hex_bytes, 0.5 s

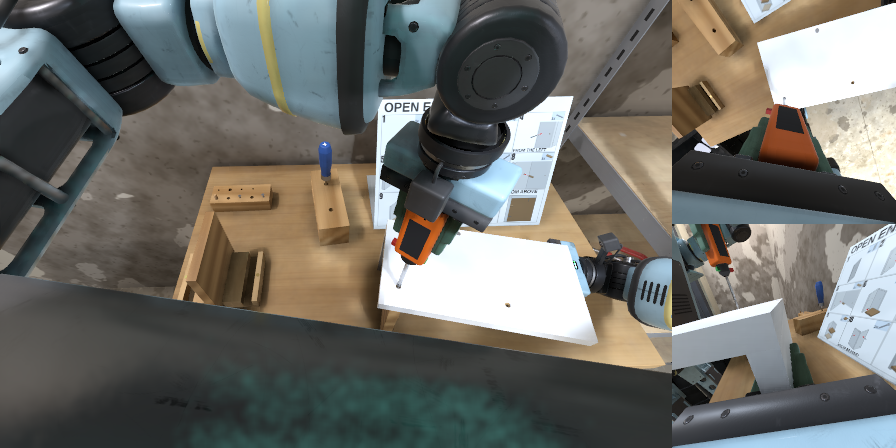R 340 522 300, -98 -3 18, 18 0 98, 18. L 102 299 212, -1 100 1, 79 2 -61, 42. Base. Head 9 53. Camera 626, 0 80 60, 100 0 0

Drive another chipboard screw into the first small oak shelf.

800800800800800800FF37FB800814800800800B5F800800800800800
